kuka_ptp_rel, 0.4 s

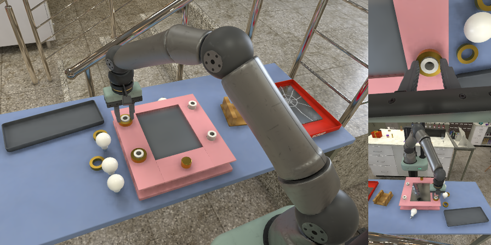R joints -23 47 3 76 -3 57 28, 607 265 950, 0 0 -100, 2 100 0, 34. Torso joints 559. Base. Camera -72 414 1626, 62 -34 -71, -41 -91 8

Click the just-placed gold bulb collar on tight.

PTP_REL {A1 0.11, A2 -0.15, A3 0.09, A4 -0.42, A5 0.12, A6 0.75, A7 -0.14}
GRIP(58.2)
